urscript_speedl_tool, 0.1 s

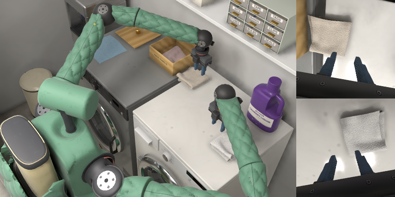R 296 1303 1028, 0 100 0, 59 1 -81, 45. L 245 1294 1391, 0 100 0, 57 0 -82, 43. Base. Camera 2265, -2 73 68, 100 2 0

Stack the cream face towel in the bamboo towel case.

speedl(in_tool([0.000, 0.000, 0.000, 0.00, 0.00, 0.00]), a=5) # right
rq_move(150) # right
speedl(in_tool([-0.002, 0.040, 0.021, 0.00, 0.00, 0.00]), a=5) # left
rq_move(154) # left
set_base([0.000, 0.000, 0.00])
